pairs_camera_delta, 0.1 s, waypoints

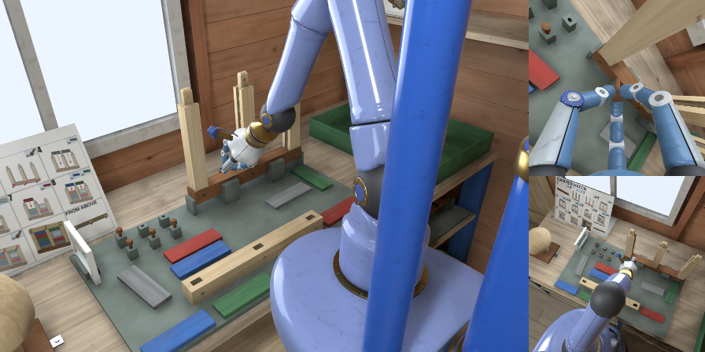R -93 -30 1124, -48 39 79, 49 -62 61, 9, tips 0 -11 146, 11 6 146, -12 7 146. Base. Camera 1519, -3 -85 -53

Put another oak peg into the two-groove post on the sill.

position x=+32 y=+8 z=+30 rotation rx=+8.1 ry=-3.0 rz=+4.0 grip=-9 thumb thumb_x=+0 thumb_y=+11 thumb_z=-6 index index_x=-15 index_y=-9 index_z=-10 middle middle_x=+16 middle_y=-8 middle_z=-9 | base forward=+0 left=+0 turn_left=+0.0
